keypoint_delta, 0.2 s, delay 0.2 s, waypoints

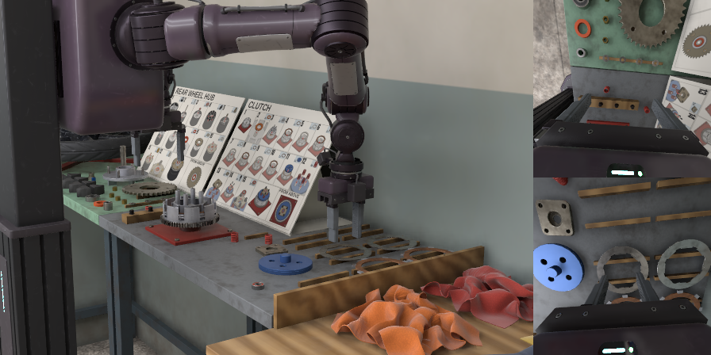R 161 457 1568, 0 100 0, 84 0 54, 50. L -274 374 1969, 0 100 0, 84 0 55, 110. Base. Camera 508, 0 21 98, 100 0 0

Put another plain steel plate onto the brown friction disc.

R501511500499499502499499502 L500500501499501499499500499 B500500499
